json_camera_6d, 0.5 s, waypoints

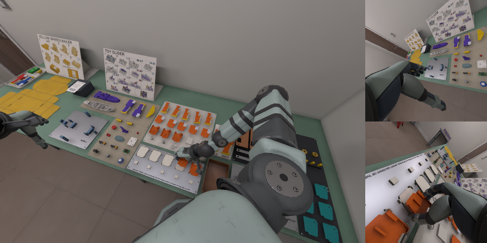R 4 203 720, 0 59 81, -94 -26 20, 47, tips 13 7 104, 20 67 105, 6 67 105, -8 35 48. L -425 35 417, 0 58 81, 52 69 -50, 81, tips 13 10 103, 18 -89 104, 3 -89 105, -11 -90 102. Base. Head -31 54. Camera 749, 0 -58 -81
{"right": {"position": [0.004, 0.203, 0.720], "rotation": [-0.329, 0.763, -0.556, -0.944, -0.264, 0.196], "gripper": 0.047, "thumb": [0.013, 0.007, 0.104], "index": [0.020, 0.067, 0.105], "middle": [0.006, 0.067, 0.105], "ring": [-0.008, 0.035, 0.048]}, "left": {"position": [-0.425, 0.035, 0.417], "rotation": [0.853, -0.423, 0.305, 0.522, 0.693, -0.497], "gripper": 0.081, "thumb": [0.013, 0.010, 0.103], "index": [0.018, -0.089, 0.104], "middle": [0.003, -0.089, 0.105], "ring": [-0.011, -0.090, 0.102]}, "base": [0.000, 0.000, 0.000], "head": [-0.549, 0.948]}

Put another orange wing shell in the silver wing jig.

{"right": {"position": [-0.010, 0.219, 0.718], "rotation": [-0.316, 0.765, -0.561, -0.949, -0.255, 0.186], "gripper": 0.032, "thumb": [0.014, 0.023, 0.103], "index": [0.020, 0.059, 0.104], "middle": [0.006, 0.060, 0.103], "ring": [-0.009, 0.036, 0.046]}, "left": {"position": [-0.425, 0.035, 0.417], "rotation": [0.853, -0.423, 0.304, 0.521, 0.694, -0.497], "gripper": 0.081, "thumb": [0.013, 0.010, 0.103], "index": [0.018, -0.089, 0.104], "middle": [0.003, -0.089, 0.105], "ring": [-0.011, -0.090, 0.102]}, "base": [0.000, 0.000, 0.000], "head": [-0.548, 0.948]}
